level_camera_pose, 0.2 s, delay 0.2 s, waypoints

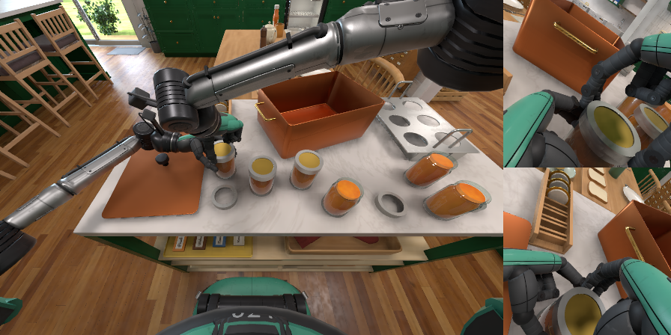R -79 320 310, -1 100 0, 36 1 93, 63, tips 16 6 125, 24 84 125, 6 84 125, -10 42 56, -22 42 51. L -79 365 311, 72 34 -61, -64 0 -76, 57, tips 16 -10 125, 24 -81 125, 7 -82 125, -10 -43 56, -22 -42 50. Base. Head 0 43. Camera 417, 0 79 61, 100 0 0
R480580328499600500536501593063t500500500i500500500m500500500r500500500l500500500 L480591328572534439436500424057t500500500i500500500m500500500r500500500l500500500 B500500500 E500500

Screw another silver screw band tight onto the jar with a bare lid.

R480580327500600500592500540046t502521499i499486499m500488498 L480591328572535440436501423043t502463491i498519497m499518496l501501501 E500499
